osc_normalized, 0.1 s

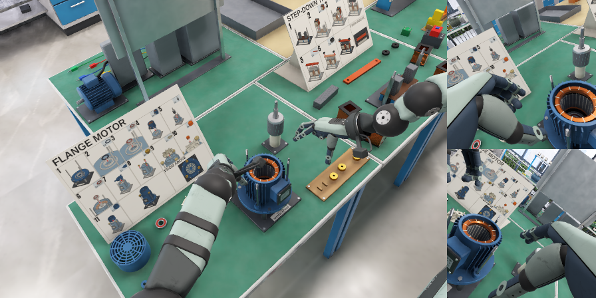R 488 -176 228, 19 31 -93, 97 10 24, 81, tips 12 -10 103, 20 88 105, 5 90 105, -8 34 56. L 567 13 228, -6 -48 -88, -99 12 0, 47, tips 12 -6 105, 17 -74 106, 3 -57 99, -11 -60 99. Base. Camera 179 297 902, 53 -35 -77, -64 -76 -10

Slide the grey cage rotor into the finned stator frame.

[0.000, 0.000, 0.000, 0.000, 0.000, 0.000, -1.00, 0.000, 0.000, 0.000, 0.000, 0.000, 0.000, 0.000, 0.000, 0.000, 0.000, 0.000, 0.000, 0.000, 0.000, 0.000, 0.000, 0.000, 0.000, -0.45, 0.000, 0.017, -0.004, -0.001, -0.010, -0.004, 0.004, 0.010, -0.052, 0.003, 0.015, -0.079, 0.000, 0.000, 0.000]
